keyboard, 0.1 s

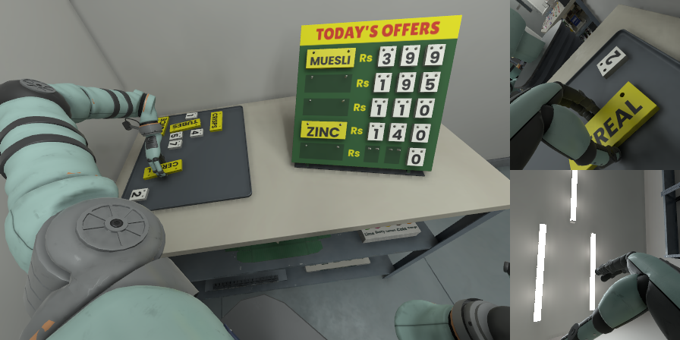R 224 168 13, -25 -88 39, 73 -44 -52, 81, tips 13 -10 103, 18 89 104, 3 90 105. L -357 467 439, 0 100 0, -24 0 97, 46, tips 12 -9 105, 17 -68 105, 4 -69 105. Base. Head 39 42. Camera 483, -8 75 65, 99 10 0

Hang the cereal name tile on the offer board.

L> r4 x16 thumb 0 4 0 index 1 -3 0 middle 0 3 0
